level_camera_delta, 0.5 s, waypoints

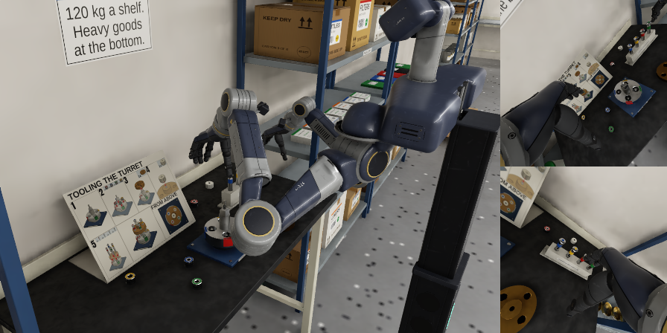R 100 655 1469, 0 100 0, -82 0 58, 96, tips 15 -12 123, 21 106 124, 4 106 125, -13 107 122, -28 104 102. L -80 493 1017, 0 100 0, 64 0 -77, 96, tips 15 12 123, 21 -106 124, 4 -106 125, -13 -107 122, -28 -104 102. Base. Camera 892, 1 44 90, 100 -2 0

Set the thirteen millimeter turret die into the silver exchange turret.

R499500500 L499500500 B616514500
